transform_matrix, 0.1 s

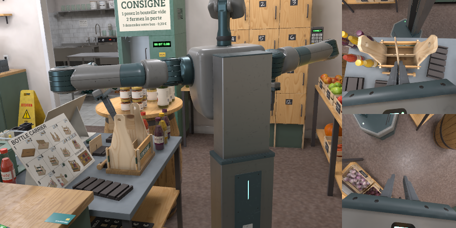R 491 -490 155, 0 0 -100, 98 20 0, 30. L 341 462 251, -13 -36 -92, -94 34 0, 4. Base. Camera -1308 598 724, 93 -24 -28, -26 -96 -5
right matrix: -0.198 0.980 0.001 0.491 0.980 0.198 -0.002 -0.490 -0.002 0.001 -1.000 0.155; gripper: 0.030
left matrix: -0.312 -0.941 -0.132 0.341 -0.868 0.339 -0.363 0.462 0.386 0.002 -0.922 0.251; gripper: 0.004
base: 0.000 0.000 0.000

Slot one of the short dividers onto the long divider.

right matrix: -0.198 0.980 0.000 0.491 0.980 0.198 -0.001 -0.490 -0.001 0.000 -1.000 0.154
left matrix: -0.437 -0.880 -0.185 0.302 -0.812 0.474 -0.339 0.445 0.387 0.002 -0.922 0.215; gripper: 0.000
